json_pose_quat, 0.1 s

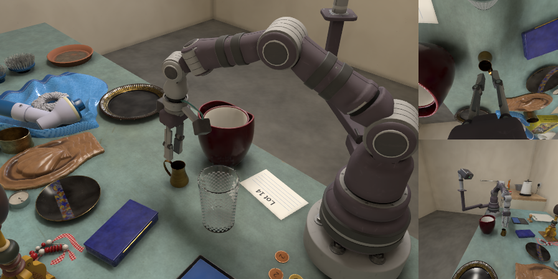R 331 -155 92, 11 -8 -99, 59 81 0, 15. Camera 231 424 550, 4 -80 -60, -100 -4 -1
{"arm": {"position": [0.331, -0.155, 0.092], "rotation": [0.065, 0.307, 0.949, -0.020], "gripper": 0.015}}

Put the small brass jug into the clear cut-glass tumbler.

{"arm": {"position": [0.332, -0.147, 0.087], "rotation": [0.005, 0.345, 0.938, -0.003]}}
